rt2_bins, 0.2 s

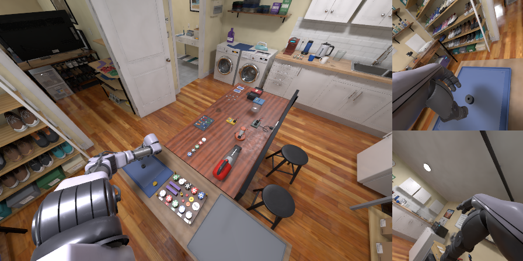R 318 -250 429, 88 0 -47, 47 0 88, 96, tips 15 -12 123, 26 105 124, 5 106 125, -16 106 122, -40 102 103. L 123 707 136, 0 0 -100, 94 -35 0, 45, tips 15 -17 124, 23 -77 125, 5 -77 125, -11 -40 66, -27 -38 59. Base. Head 59 48. Camera 200 68 998, 34 57 -75, 86 -51 0

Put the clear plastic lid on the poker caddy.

0 128 128 128 128 128 128 0 128 128 128 128 128 128 128 128 128 128 128 128 128 128 128 124 128 122 128 128 108 145 128 128 128 128 129 128 128 128 128 128 128 128 128 128 128 128 128 128 128 128
